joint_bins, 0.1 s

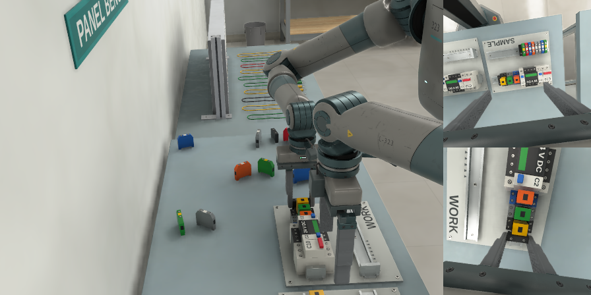R joints 52 40 -84 129 -125 93 6, 400 -155 48, 0 0 -100, 98 -17 0, 48. L joints 96 56 -100 127 89 -84 60, 483 275 247, 0 0 -100, 17 98 0, 128. Torso joints 856. Base. Camera 766 928 834, -13 -87 -47, -98 18 -6

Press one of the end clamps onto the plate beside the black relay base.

127 128 127 126 127 127 127 76 128 128 128 128 128 128 128 255 128 128 128 128
